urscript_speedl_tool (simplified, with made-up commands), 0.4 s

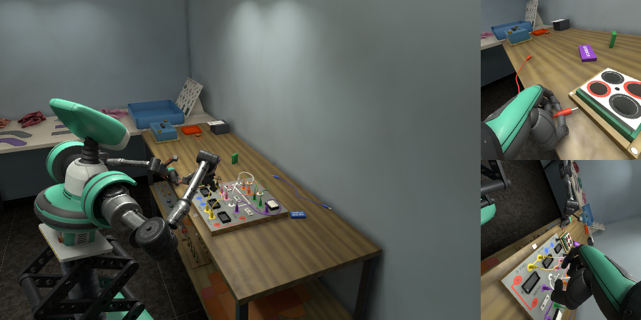R -117 662 1201, 34 90 26, -60 0 80, 13, tips 18 27 106, 18 67 108, 6 44 74, -10 40 66, -21 39 60. L -322 872 1627, 47 88 5, 11 0 -99, 0, tips 18 -35 105, 19 -56 107, 6 -44 66, -10 -41 58, -21 -40 53. Base. Camera 1667, 0 41 91, 100 0 0

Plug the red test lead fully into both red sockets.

right: speedl(in_tool([0.000, 0.000, 0.000, 0.00, 0.00, 0.00]), a=5)
right: rq_move(206)
right: set_thumb([-0.003, -0.012, -0.002])
right: set_index([-0.002, 0.013, 0.000])
right: set_middle([0.000, 0.000, 0.000])
right: set_ring([0.000, 0.000, 0.000])
right: set_little([0.000, 0.000, 0.000])
left: speedl(in_tool([0.009, -0.001, -0.016, 0.00, 0.00, 0.00]), a=5)
left: rq_move(254)
left: set_thumb([0.000, 0.000, 0.000])
left: set_index([0.000, 0.000, 0.000])
left: set_middle([0.000, -0.003, -0.004])
left: set_ring([-0.002, -0.002, -0.004])
left: set_little([0.000, 0.000, 0.000])
set_base([0.000, 0.000, 0.000])
